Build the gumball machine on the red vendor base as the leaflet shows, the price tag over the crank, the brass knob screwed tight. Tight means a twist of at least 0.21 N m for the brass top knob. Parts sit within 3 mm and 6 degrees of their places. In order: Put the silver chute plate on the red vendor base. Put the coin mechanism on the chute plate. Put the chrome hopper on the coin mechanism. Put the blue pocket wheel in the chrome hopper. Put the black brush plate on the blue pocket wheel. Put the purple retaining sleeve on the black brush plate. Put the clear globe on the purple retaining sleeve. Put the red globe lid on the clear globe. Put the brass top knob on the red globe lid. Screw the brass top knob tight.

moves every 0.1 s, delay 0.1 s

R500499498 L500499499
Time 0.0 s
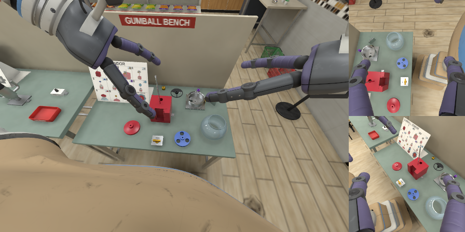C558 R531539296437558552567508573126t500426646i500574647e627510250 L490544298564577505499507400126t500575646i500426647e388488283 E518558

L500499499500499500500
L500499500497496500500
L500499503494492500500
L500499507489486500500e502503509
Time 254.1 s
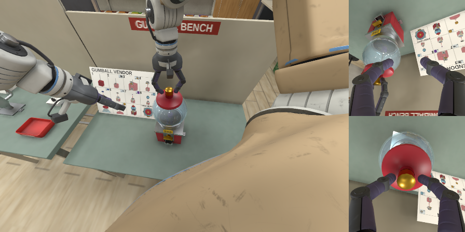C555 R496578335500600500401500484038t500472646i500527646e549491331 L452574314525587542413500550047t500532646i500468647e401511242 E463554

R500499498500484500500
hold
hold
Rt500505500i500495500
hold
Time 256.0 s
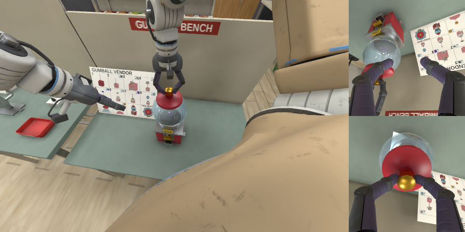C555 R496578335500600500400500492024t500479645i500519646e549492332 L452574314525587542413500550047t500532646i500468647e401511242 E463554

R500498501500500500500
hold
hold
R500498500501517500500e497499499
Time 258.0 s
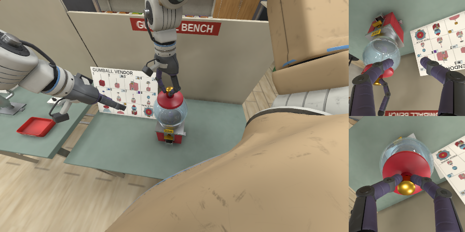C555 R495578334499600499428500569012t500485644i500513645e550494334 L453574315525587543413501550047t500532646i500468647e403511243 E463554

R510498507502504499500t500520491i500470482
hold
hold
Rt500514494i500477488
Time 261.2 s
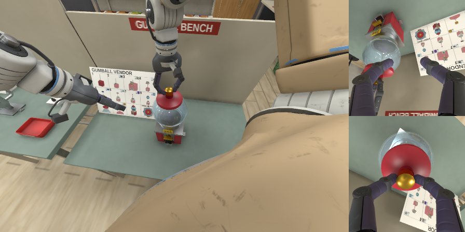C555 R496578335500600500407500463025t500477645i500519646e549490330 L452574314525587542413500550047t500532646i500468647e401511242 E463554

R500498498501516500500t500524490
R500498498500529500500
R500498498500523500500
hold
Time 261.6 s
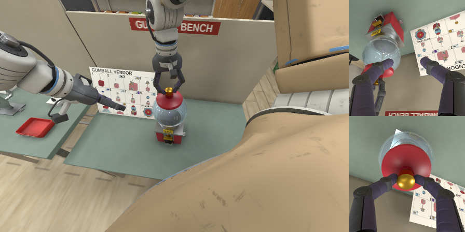C555 R496578335500600500401500484025t500477645i500519646e549491331 L452574314525587542413500550047t500532646i500468647e401511242 E463554

hold
hold
R500498501500517500500
R500498501500531500500
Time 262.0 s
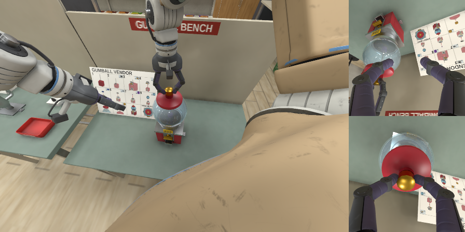C555 R496578335500600500400500492024t500478645i500518646e549492331 L452574314525587542413500550047t500532646i500468647e401511242 E463554

R501498501501524500500
R501498502501510500500
hold
hold
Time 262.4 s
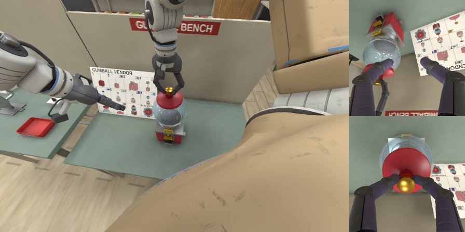C555 R496578335500600500402501521021t500480645i500517646e549493333 L452574315525587543413500550047t500532646i500468647e402511243 E463554

R502498504501518500500e500499499
R502498504501531500500e500501500
R503498505501524500500e500502501
hold
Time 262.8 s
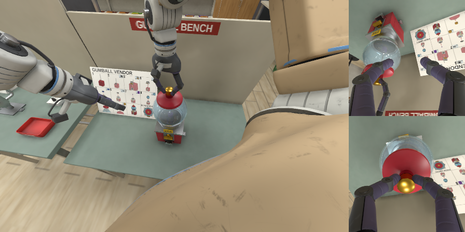C555 R495578334500600499409501542019t500481645i500516646e549493333 L452574315525587543413501550047t500532646i500468647e402511243 E463554

hold
hold
R506498507501518500500
R506498507501532500500
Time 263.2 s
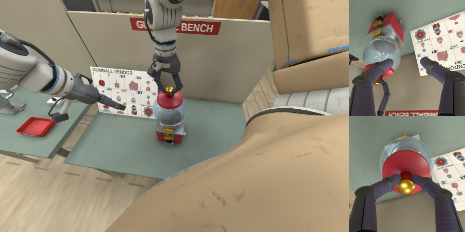C555 R495578334500600499413500549016t500482644i500514645e549493333 L452574315525587543413501550047t500532646i500468647e403511243 E463554

R507498507502525499500
R509498507
Rt500519492i500470483
hold
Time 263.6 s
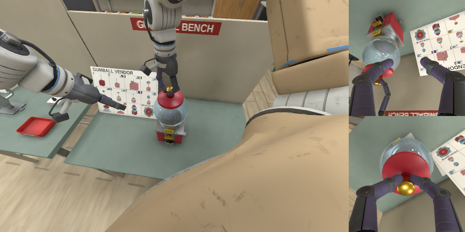C555 R495578334499600499431500572010t500485643i500512645e550495334 L453574315525587543413501550047t500532646i500468647e404511243 E463554

Rt500514494i500477488
Rt500504498i500491496
Rt500498500i500501500
Rt500496500i500503500
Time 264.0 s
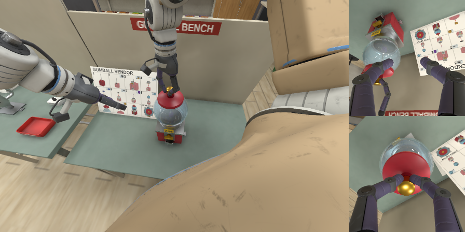C555 R495578334499600499431500572011t500486644i500513646e551495335 L453574315525587543413501550047t500532646i500468647e404511244 E463554

Rt500496499i500503499
Rt500492500i500507499
Rt500491501i500506499
Rt500490501i500507499
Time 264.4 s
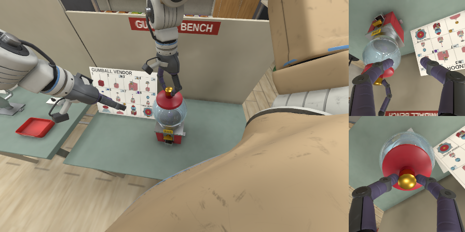C555 R496578335500600500432500573029t500477644i500523647e549494333 L452574314525587542413500550047t500532646i500468647e402511242 E463554

R500498497500496500500t500498501i500504500
R500499498500478500500i500501500
R500499499500458500500t500504501i500499501e497495496
R500499499500448500500
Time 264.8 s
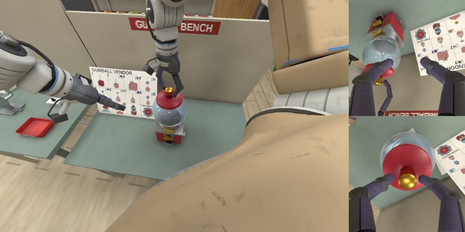C555 R496578335500600500423500563041t500471646i500528646e549494333 L452574314525587542413500550047t500532646i500468647e401511242 E463554

R500498498500447500500t500501500
R500498498500447500500e497494495
R500499498500450500500
R500499498500468500500
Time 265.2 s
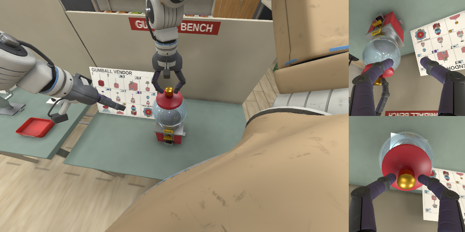C555 R496578335500600500400500491038t500473646i500527647e549491331 L452574314525587542413500550047t500532646i500468647e401511242 E463554

R500499498500489500500
hold
Rt500505500i500494500
hold
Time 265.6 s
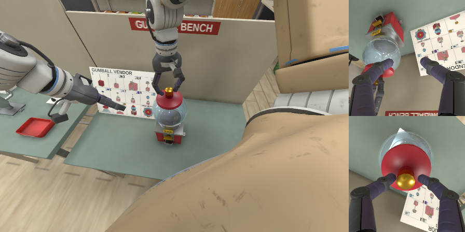C555 R496578335500600500407500464038t500473646i500527647e549491330 L452574314525587542413500550047t500532646i500468647e401511242 E463554

Ri500494500
Rt500499500i500494500
R500498498i500494500
Rt500502499i500498499
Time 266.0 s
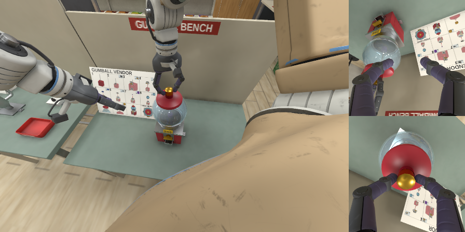C555 R496578335500600500407500464030t500475646i500520647e549491330 L452574314525587542413500550047t500532646i500468647e401511242 E463554

Rt500512497i500485494
Rt500521493i500473487
R501499499500503500500t500526489i500465481
R500498499500516500500
R500498498500528500500i500464481
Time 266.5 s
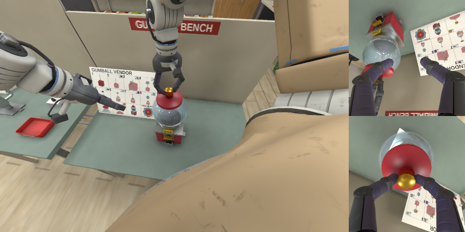C555 R496578335500600500405500468025t500478645i500519646e549491330 L452574314525587542413500550047t500532646i500468647e401511242 E463554

R500498498501523500500t500524490
Ri500465482
hold
hold
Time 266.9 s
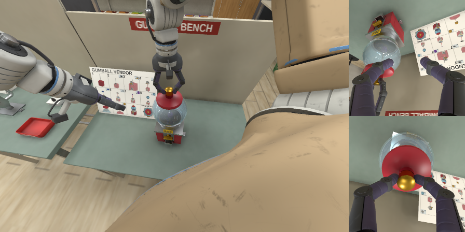C555 R496578335500600500400500493024t500479645i500519646e549492332 L452574314525587542413500550047t500532646i500468647e401511242 E463554

R500498501500517500500e497500499
R500498501500531500500
R500498501501524500500
hold
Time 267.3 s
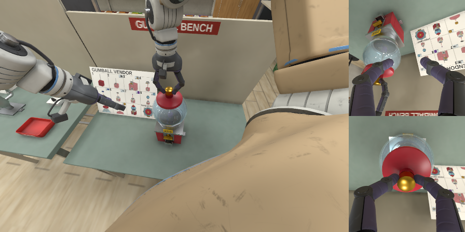C555 R496578335500600499402500518022t500479645i500518646e549492332 L452573315525587542413500550047t500532646i500468647e402511242 E463554

hold
R502498504500501500500
hold
hold
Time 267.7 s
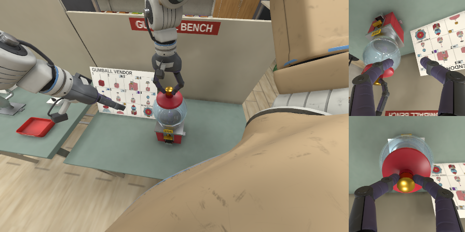C555 R496578335501600499402501522021t500480645i500517646e549492332 L452574315525587542413500550047t500532646i500468647e402511243 E463554

R502498504501517500500
R502498504501531500500
R503498505501524500500
R505498506502510500500
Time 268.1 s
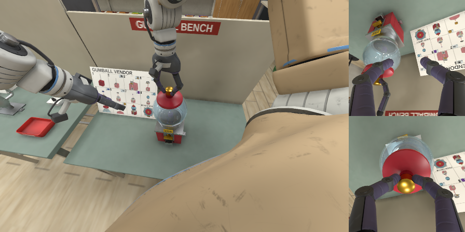C555 R495578334500600499411501546018t500481645i500515646e549493333 L452574315525587543413501550047t500532646i500468647e402511243 E463554

hold
R506498506501502500500
hold
hold
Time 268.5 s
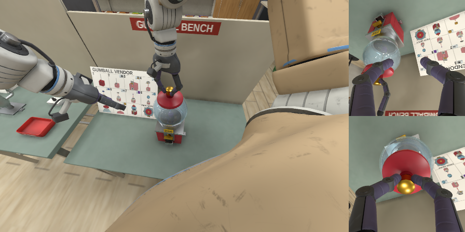C555 R496578334500600499413501550016t500482645i500515646e549494334 L453574315525587543413501550047t500532646i500468647e403511243 E463554

Rt500515493i500476488
Rt500505498i500491497
Rt500499500i500501500
Rt500497500i500503500
R506499506t500496500i500504499
Rt500493500i500507499
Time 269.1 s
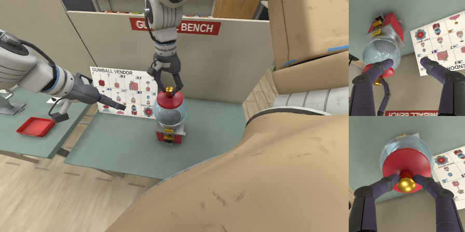C555 R496578335500600500414500551025t500478645i500520647e550494334 L452574315525587542413500550047t500532646i500468647e402511243 E463554

Rt500492500i500507499
Rt500493501i500507500
R500498497500497500500t500500501i500503501
R500498498500483500500i500500501e497496497
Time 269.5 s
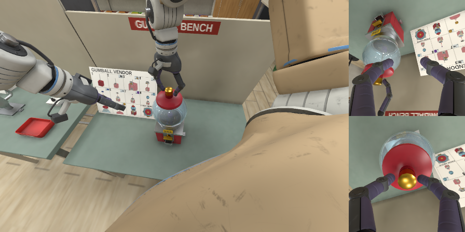C555 R496578335500600500414500551041t500470645i500527646e549494333 L452574314525587542413500550047t500532646i500468647e401511242 E463554

R500499499500468500500
R500499499500461500500
R500499498500459500500
R500498498500460500500e498495496
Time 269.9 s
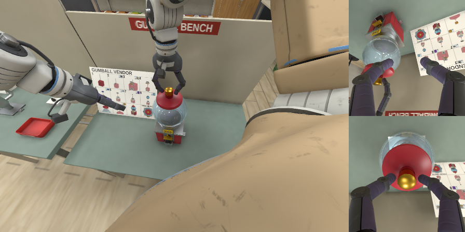C555 R496578335500600500401501514039t500472646i500528647e549492332 L452574314525587542413500550047t500532646i500468647e401511242 E463554

R500498498500462500500
R500498498500476500500
R500499498500492500500
hold
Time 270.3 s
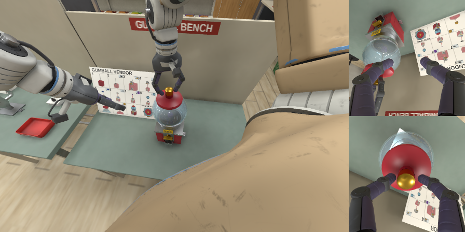C555 R496578335500600500407500464039t500472646i500527647e549491330 L452574314525587542413500550047t500532646i500468647e401511242 E463554

Rt500505500i500494500
hold
Rt500506500i500494500
Rt500501500i500494500
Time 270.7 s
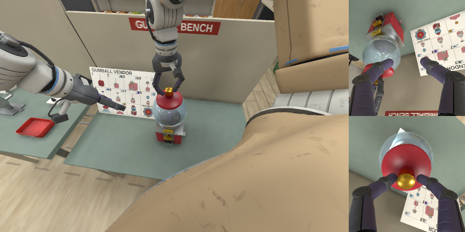C555 R496578335500600500407500463032t500476646i500524647e549491330 L452574314525587542413500550047t500532646i500468647e401511242 E463554

Ri500494500
Rt500506498i500493498
Rt500516494i500480491
Rt500525490i500469484
R500498498500502500500t500527488i500466481
R500498498501516500500i500466482
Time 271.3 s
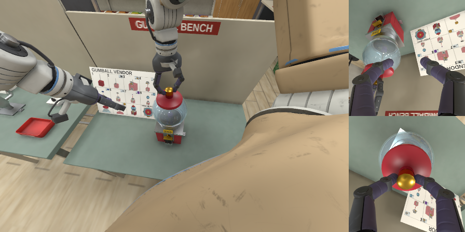C555 R496578335500600500407500464025t500478646i500519646e549491330 L452574314525587542413500550047t500532646i500468647e401511242 E463554

R500498498501529500500
R500498498500522500500
hold
hold
